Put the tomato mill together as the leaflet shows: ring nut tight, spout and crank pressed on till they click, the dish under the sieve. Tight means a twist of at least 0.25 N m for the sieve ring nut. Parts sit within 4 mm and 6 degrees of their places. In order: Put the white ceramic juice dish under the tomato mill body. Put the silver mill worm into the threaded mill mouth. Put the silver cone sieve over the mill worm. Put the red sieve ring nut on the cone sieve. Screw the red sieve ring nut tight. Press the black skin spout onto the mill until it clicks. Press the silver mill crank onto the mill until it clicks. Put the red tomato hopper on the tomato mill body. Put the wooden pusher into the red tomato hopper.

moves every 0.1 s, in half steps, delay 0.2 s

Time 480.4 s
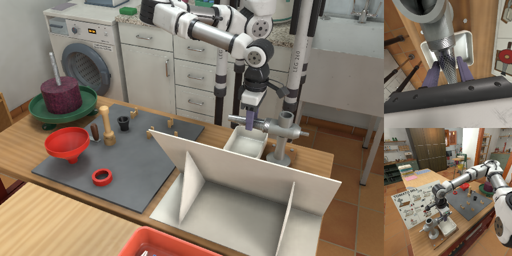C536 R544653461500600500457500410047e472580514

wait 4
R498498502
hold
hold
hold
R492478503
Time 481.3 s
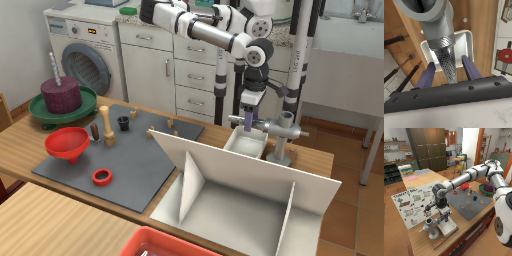C536 R543653462500600500457500410060e472580515

R481454508500498500500
R459442509502492502500
R437446505506484505505
R408460494505476511500
R385476483502468516509
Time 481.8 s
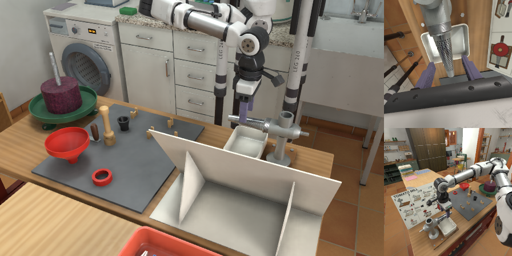C536 R537644463499600501460501408060e471576520

R372496473498466522500
R371510467493466527504
R373524464489468529500
R376532462486470531504
R378538460486470531500
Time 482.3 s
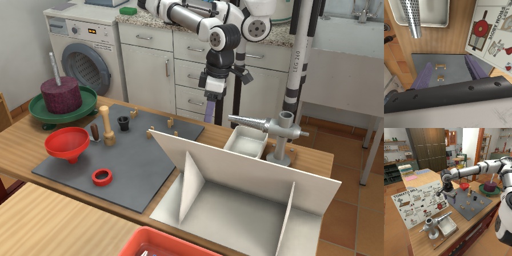C536 R507641457482598497488495401073e469575533

R380540458488470533503
R380542458490472533500
R380542460490474533500
R379542462492474535500
R379542462494474536500
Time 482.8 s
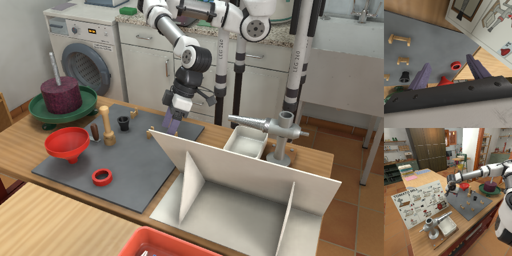C536 R476651447459589481516486402080e467579540

R382544460496474536500
R383546463498476536500
R387544463498476536500
R397542466498478534500
R420532475499484526500
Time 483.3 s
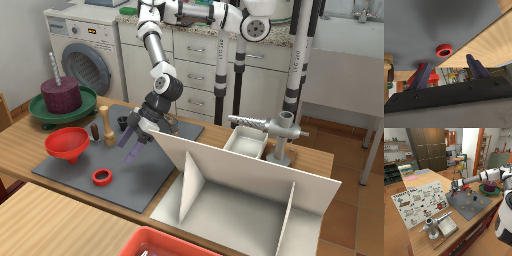C536 R445662438440573467541493409080e466585540

R448522482500490518500
R475510489
R494506495500498504500
hold
hold
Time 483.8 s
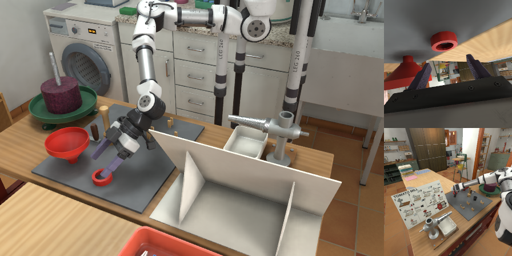C536 R429668433432562461550501414080e465591537

hold
hold
R500522500
R498544500
R498552500
R500542498
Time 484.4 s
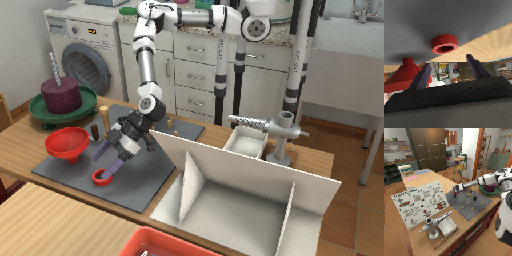C536 R429671433432562461550501414080e465592537

R500526500
R502510500
hold
R500498500500500500460
R500500500500500500460
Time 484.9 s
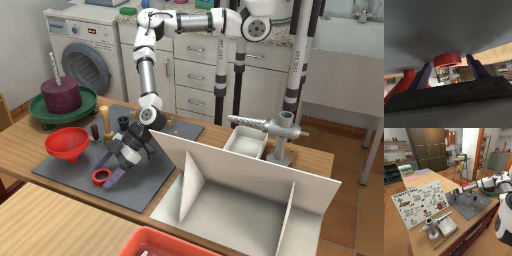C536 R429679433432562461551501414080e465599535

R500500500500500500460
hold
R500500500500500500460
R500500500500500500460
R500500500500500500490
R500500500500500500490
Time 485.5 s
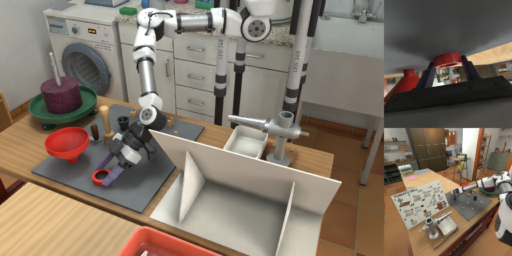C536 R429678433432562461551501414057e465599535

R500500500500500500490
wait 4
R502480500
R506462503500500498500
R523458509497502488500e500472522
R544468519495506477500
R569474528492510463500
R588478536491512453500
